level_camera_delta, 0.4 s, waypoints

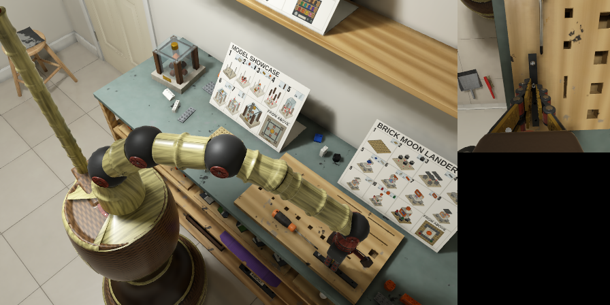R 336 1242 441, 0 100 0, 69 0 72, 8. Base. Camera 1298, -1 81 59, 100 1 0

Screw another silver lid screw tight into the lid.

R501490500500500500492
